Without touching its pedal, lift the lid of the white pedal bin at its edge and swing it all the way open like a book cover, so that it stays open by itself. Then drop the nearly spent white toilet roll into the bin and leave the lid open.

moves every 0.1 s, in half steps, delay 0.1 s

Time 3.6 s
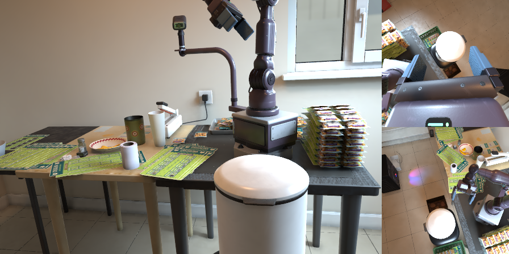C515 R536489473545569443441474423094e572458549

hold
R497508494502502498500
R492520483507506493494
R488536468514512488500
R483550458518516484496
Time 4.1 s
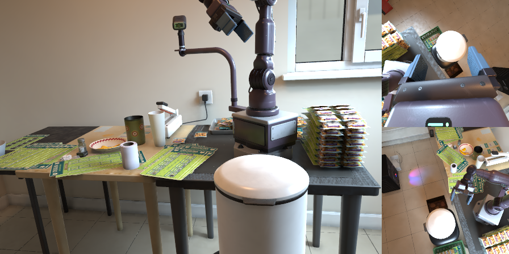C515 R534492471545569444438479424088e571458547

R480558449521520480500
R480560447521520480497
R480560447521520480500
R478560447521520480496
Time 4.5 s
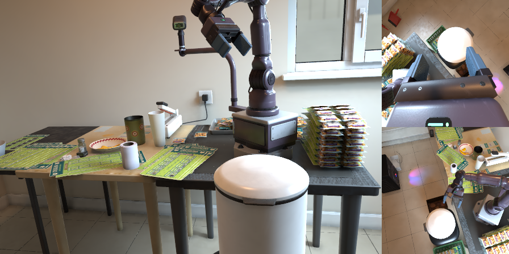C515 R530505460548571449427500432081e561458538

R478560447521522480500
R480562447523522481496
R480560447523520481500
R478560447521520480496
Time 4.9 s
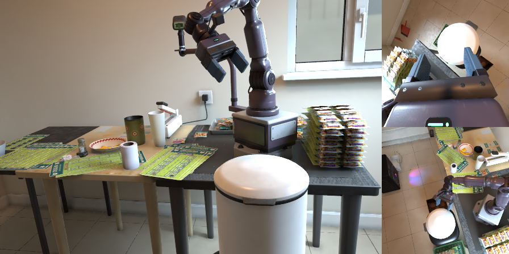C515 R526518448551572453419523446073e550461527

R478560447521520478500
R478560447521520480496
R478560447521522480500
R478560447521522480496
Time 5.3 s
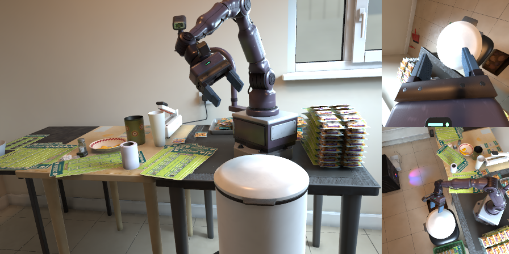C515 R521531437555571457417543464065e540468514

R480560447521520480500
R480560447521520480496
R481562445521522480500
R481564445521522480496
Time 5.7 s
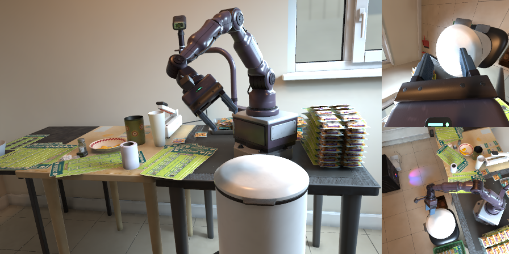C515 R517545425560569459421559485057e531479501

R481566443521520478500
R483572441521520478500
R491578444520520482500
R496580447518518484497
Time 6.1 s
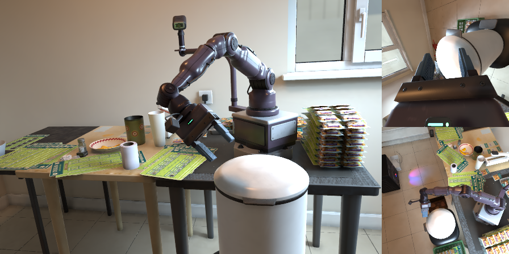C515 R513560413564566461431572507053e525498489

R505572458512512487500
R512558471505506495500
R510536485500504498500
R505514495500502500500
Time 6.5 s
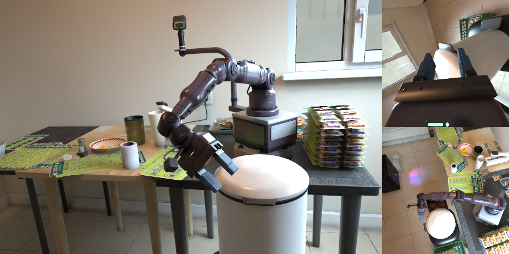C515 R515574405566564461437576518050e523516482

hold
hold
R502502500
R510514497
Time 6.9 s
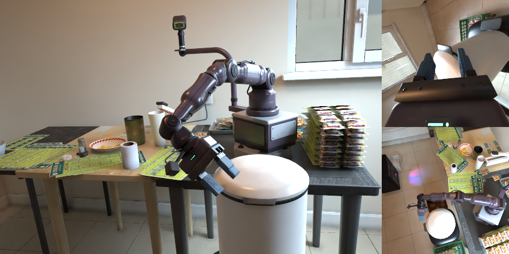C515 R515575405566564461437576518050e523517482

R523526495498500500495
R533536492
R536540488498500502495
R534538488
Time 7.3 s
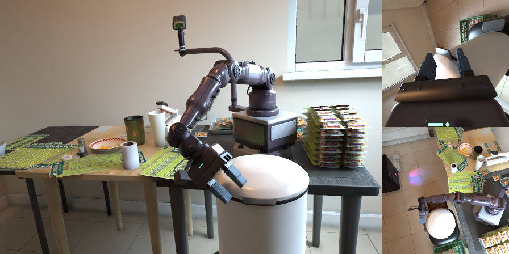C515 R520581403566564460437576517040e524518481

R528528485500500500495
R524522487
R520518488
R511510493
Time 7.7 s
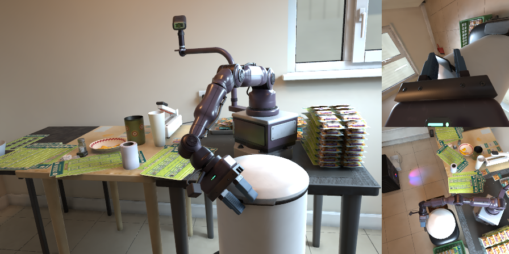C515 R526587401566564460437576517035e527521478

R504504497
hold
R500500500
R498500502500500500465
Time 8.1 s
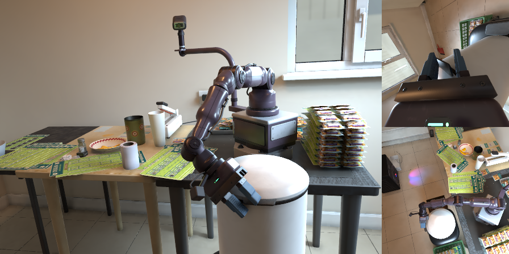C515 R527588400566564460437576517035e528522478

hold
R498504502
hold
R498506500
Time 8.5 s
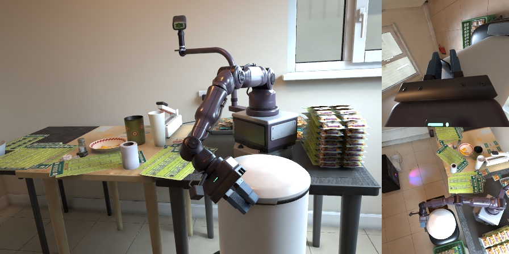C515 R527587400568562460439578516020e527522478

R500494500498500504500
R500478502490498499500
R500456500482496496500
R500442502479494493500
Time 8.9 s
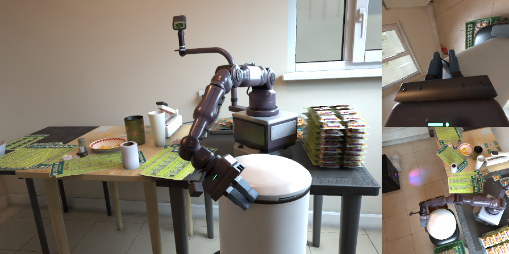C515 R527584401571556457442581511016e526521479

R499430506473492491500
R503426510471490490500
R504422517469488490500
R506424521469486490500
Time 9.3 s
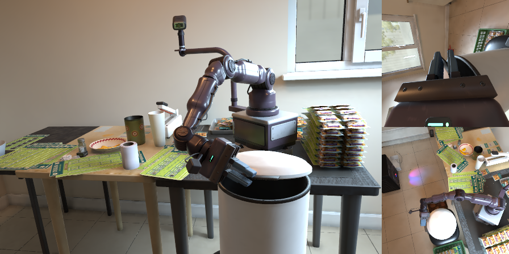C515 R528570403579538452451587489012e521515483

R505426525469484492500
R507426529468484496500
R508426535468484496500e497456524
R509430539468484498500
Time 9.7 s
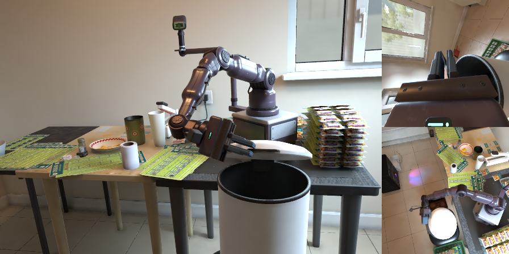C515 R530554408587519454462584463009e518509489

R511434544468484500500
R512436550466484502500
R513438558465484504500
R514442564465484506500
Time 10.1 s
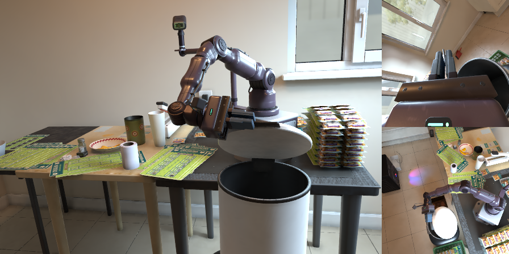C515 R533540418592506462470573439006e517501494

R518448569465484508500
R519452573465486508500
R519456579463486510500
R522460583462484512500
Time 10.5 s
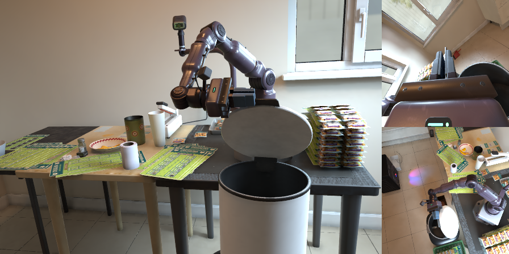C515 R537529433595501470474555420005e517489504

R524466588462486512500
R525472592460488511500
R527482594462490513500
R529488596462492513511
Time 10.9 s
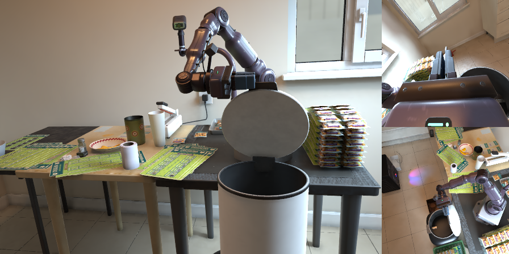C515 R541521452597501474475529407005e521477516

R529498596464492516500
R525498592464494514500
R521500579468496512500
R516502566473498509500
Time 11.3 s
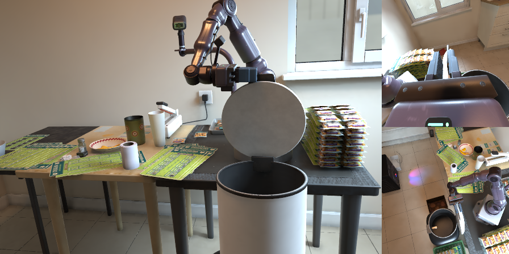C515 R546520471597504475475501403016e530468527

R512502548479498506500
R508502531487498504500
R504502517494498503500
hold
